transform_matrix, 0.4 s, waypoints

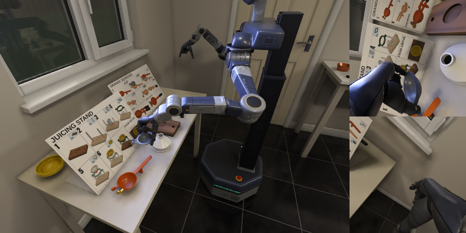R 518 -286 264, 0 0 -100, 100 0 0, 72, tips 15 -12 123, 15 106 124, 6 44 75, -10 40 66, -22 39 60. L 422 601 126, 20 43 -88, -93 38 -2, 55, tips 15 2 125, 15 -93 126, 6 -44 67, -9 -41 61, -21 -40 55. Base. Camera 45 1117 671, 32 -76 -57, -93 -37 -3
right matrix: 0.001 1.000 -0.003 0.518 1.000 -0.001 0.001 -0.286 0.001 -0.003 -1.000 0.264; gripper: 0.072; thumb: 0.015 -0.012 0.123; index: 0.015 0.106 0.124; middle: 0.006 0.044 0.075; ring: -0.010 0.040 0.066; little: -0.022 0.039 0.060
left matrix: -0.323 -0.926 0.196 0.422 -0.820 0.377 0.431 0.601 -0.473 -0.022 -0.881 0.126; gripper: 0.055; thumb: 0.015 0.002 0.125; index: 0.015 -0.093 0.126; middle: 0.006 -0.044 0.067; ring: -0.009 -0.041 0.061; little: -0.021 -0.040 0.055
base: 0.000 0.000 0.000

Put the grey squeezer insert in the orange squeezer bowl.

right matrix: 0.001 1.000 -0.003 0.518 1.000 -0.001 0.002 -0.286 0.002 -0.003 -1.000 0.264; index: 0.016 0.106 0.124; ring: -0.010 0.041 0.067; little: -0.021 0.040 0.061
left matrix: 0.054 -0.999 -0.010 0.424 -0.871 -0.052 0.488 0.722 -0.488 -0.018 -0.873 0.107; gripper: 0.040; thumb: 0.015 -0.003 0.126; index: 0.015 -0.089 0.127; ring: -0.010 -0.041 0.061
